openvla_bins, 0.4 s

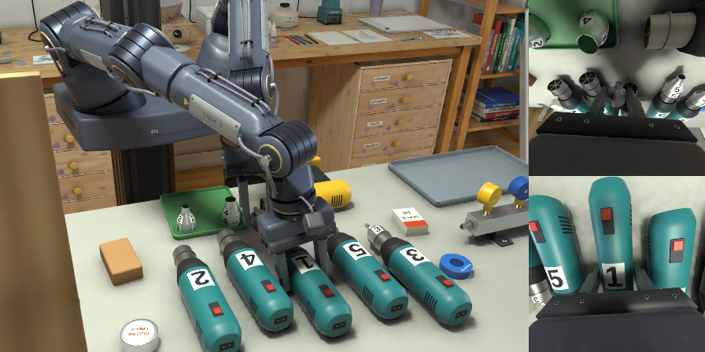R 62 160 852, 14 89 43, -92 27 -28, 55. L -9 70 931, 8 100 -1, 97 -7 21, 35. Camera 574, 4 -88 -48

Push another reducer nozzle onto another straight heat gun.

128 128 128 128 128 128 92 149 142 144 128 128 128 46
